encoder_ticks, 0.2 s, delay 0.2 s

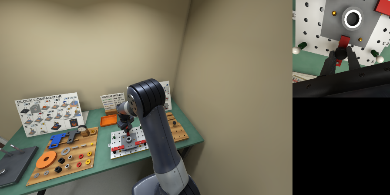R joints -21 39 91 0 50 167, 476 158 64, 0 0 -100, -55 83 0, 26. Torso joints 545. Base. Camera 25 132 706, 76 -20 -61, -25 -97 0
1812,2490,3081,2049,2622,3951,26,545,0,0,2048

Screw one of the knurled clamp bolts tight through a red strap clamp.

1811,2489,3083,2047,2620,3953,36,545,0,0,2048
